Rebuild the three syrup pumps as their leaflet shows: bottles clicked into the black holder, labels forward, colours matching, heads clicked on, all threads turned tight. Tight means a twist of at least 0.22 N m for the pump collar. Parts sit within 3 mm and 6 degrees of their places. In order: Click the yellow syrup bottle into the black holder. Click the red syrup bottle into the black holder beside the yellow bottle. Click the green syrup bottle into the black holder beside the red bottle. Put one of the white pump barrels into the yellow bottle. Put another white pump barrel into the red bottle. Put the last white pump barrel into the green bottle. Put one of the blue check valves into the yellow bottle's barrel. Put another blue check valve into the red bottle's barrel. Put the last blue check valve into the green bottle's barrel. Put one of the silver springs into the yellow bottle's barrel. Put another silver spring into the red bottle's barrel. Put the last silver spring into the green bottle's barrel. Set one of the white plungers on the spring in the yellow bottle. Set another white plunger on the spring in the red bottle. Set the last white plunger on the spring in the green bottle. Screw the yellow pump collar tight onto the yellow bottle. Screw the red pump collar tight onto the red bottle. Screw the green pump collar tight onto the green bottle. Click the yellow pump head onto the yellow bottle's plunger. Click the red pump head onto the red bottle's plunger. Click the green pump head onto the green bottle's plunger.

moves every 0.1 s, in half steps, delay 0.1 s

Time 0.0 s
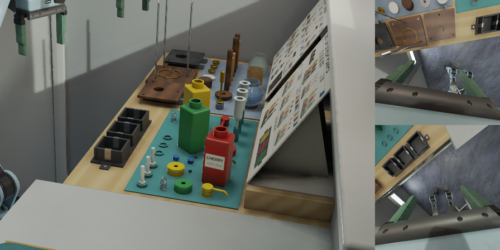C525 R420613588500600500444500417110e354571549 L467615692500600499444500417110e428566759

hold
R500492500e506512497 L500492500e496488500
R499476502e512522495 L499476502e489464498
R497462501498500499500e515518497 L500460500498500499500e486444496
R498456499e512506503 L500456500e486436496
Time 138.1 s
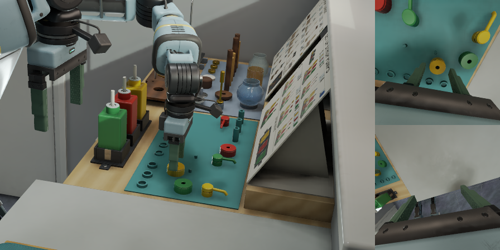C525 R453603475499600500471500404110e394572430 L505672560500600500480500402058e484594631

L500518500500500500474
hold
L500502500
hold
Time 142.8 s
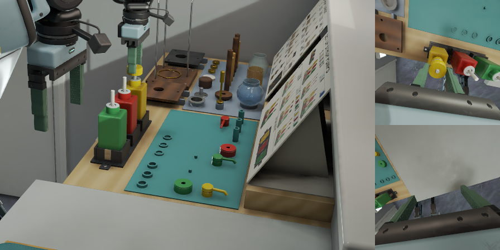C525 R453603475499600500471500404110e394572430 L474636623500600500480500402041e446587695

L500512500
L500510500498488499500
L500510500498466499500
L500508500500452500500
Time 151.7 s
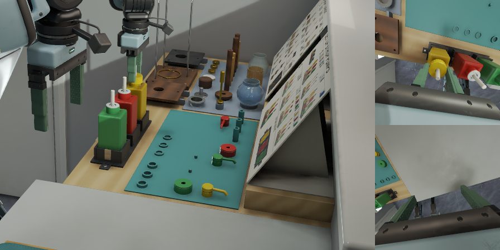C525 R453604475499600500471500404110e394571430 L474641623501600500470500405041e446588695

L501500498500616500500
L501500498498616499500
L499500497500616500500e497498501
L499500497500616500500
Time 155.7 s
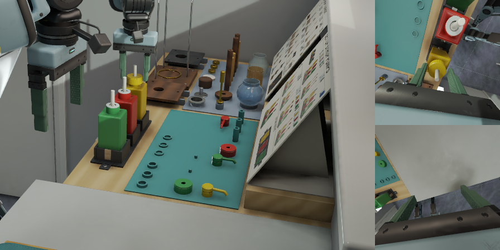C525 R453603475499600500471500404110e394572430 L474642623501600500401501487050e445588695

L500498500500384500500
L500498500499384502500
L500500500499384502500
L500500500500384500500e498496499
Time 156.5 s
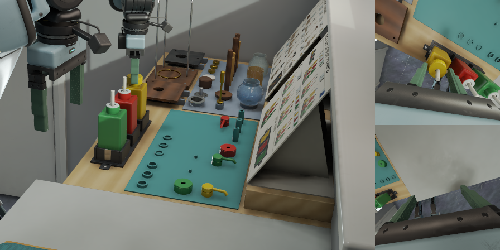C525 R453603475499600500471500404110e394571430 L474642623501600500529500404050e445588695

Re503506499 L500500500500416500500
L498500499500444500481
L500500500500474500500
hold
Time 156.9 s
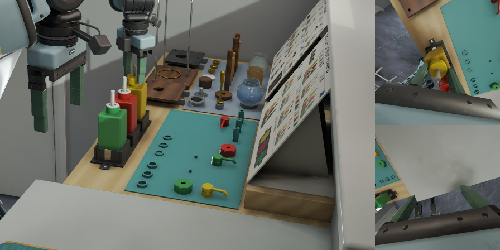C525 R453603475499600500471500404110e394572430 L474642623501600500567500426041e446588695

hold
L500500500500514500500
L500500500500540500500e497494501
L500500500500570500500
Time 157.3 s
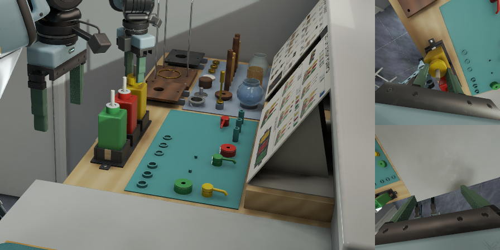C525 R453603475499600500471500404110e394572430 L474642623501600500561500421041e446588695

L500500500500596500500
L500500500500610500500
L500500500500616500500
Re499500502 L500500500500618500500e499496502
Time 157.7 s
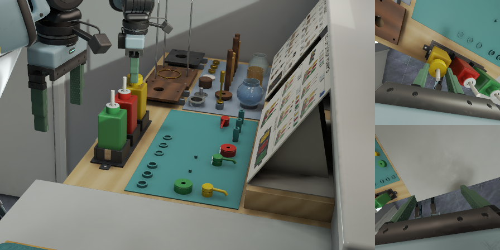C525 R453604475499600500471500404110e394572430 L474642623501600500493500400041e446588695

L501500498498618499500
L501500498498616499500
L501500498500616500500
L499500497500616500500
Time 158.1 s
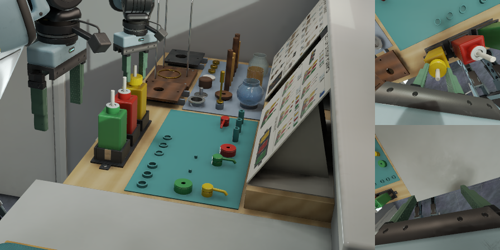C525 R453603475499600500471500404110e394572430 L474642624501600500413501450041e446588695

L499500497500616500500e498496499
L499500497500618500500
L499500497500618500500
L498500496500616500500
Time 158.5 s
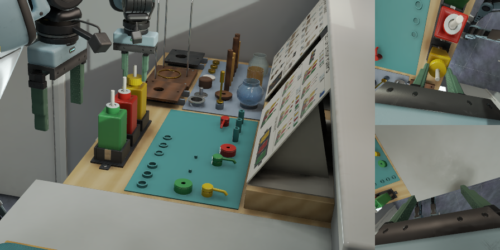C525 R453603475499600500471500404110e394571430 L475642624501600500403501524041e446588695

L498500496500616500500
L498500496500618500500e500498500
Re503506499 L497500498500616500500
L497500498500616500500e501498503
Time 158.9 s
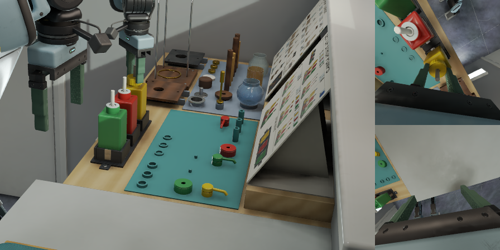C525 R453603475499600500471500404110e394571430 L475642623501600500466500594041e446588695

L497500498500618500500
L497500498500618500500
L496500500500616500500
Re500502500 L496500500500604500500e497496501
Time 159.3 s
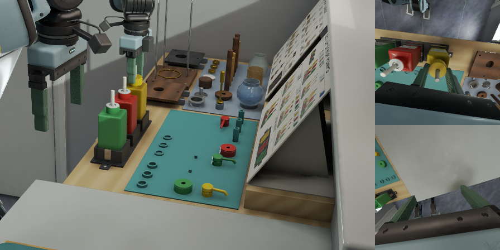C525 R453603475499600500471500404110e394572430 L475642623501600500540500591041e446589695

L496500500500584500500
L497500501500556500500
hold
L497500501500506500500
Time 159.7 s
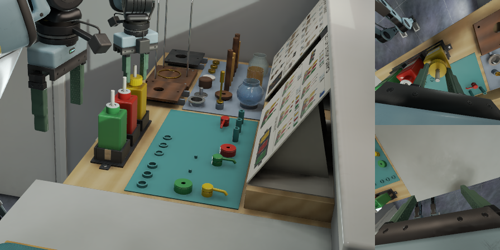C525 R453603475499600500471500404110e394572430 L475643623501600500582499558041e446588695

hold
hold
L497500501500498500510
hold
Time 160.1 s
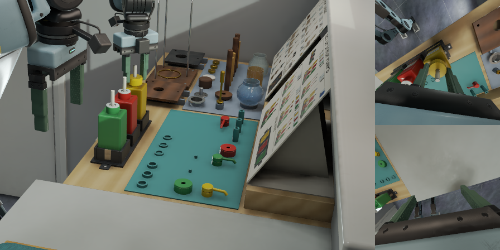C525 R453603475499600500471500404110e394572430 L475643623501600500582499557041e446588695

hold
hold
L500500500500486500500
L500500500500460500500
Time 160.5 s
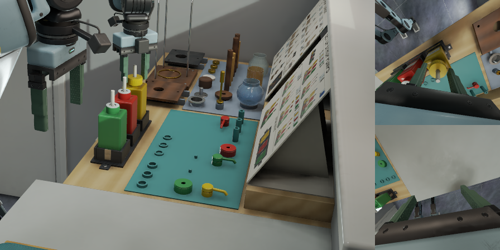C525 R453603475499600500471500404110e394572430 L474643623501600500581499559051e445588695

L500500500500430500500
L500500500500404500500
L500500500499390502500
Re500502500 L500500500499384502500e500494500
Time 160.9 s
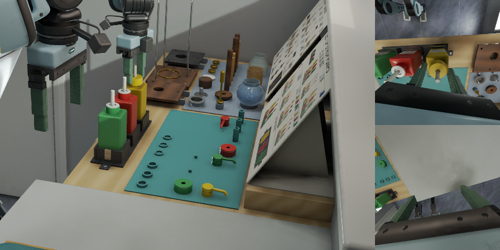C525 R453603475499600500471500404110e394572430 L474643623501600499526500597051e445589695

L500500500502382501500
L500498500502382501500
L500500500500382500500
L500500500500382500500
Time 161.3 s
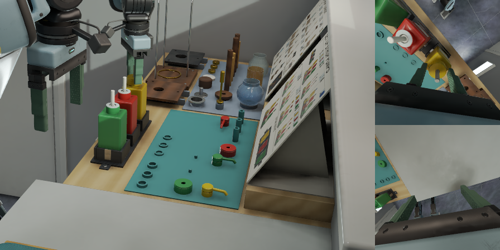C525 R453603475499600500471500404110e394572430 L474642623501600500442500581051e446588695

L500500500500384500500e500496500
L500500500500384500500
L500502500500382500500
L500502500499382502500
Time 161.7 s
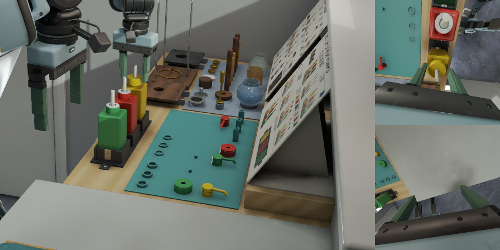C525 R453603475499600500471500404110e394571430 L474643623501600500402501519051e446588695

L500498500500384500500
Re499500502 L500500500500384500500e500494500
L500500500500384500500
L500498500500382500500
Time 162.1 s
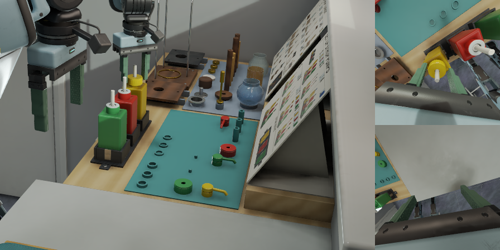C525 R453604475499600500471500404110e394572430 L474643623501600500430501428051e446588695

L500498500499382502500
L500502500499384502500
L500502500500384500500e497496501
L500500500500384500500
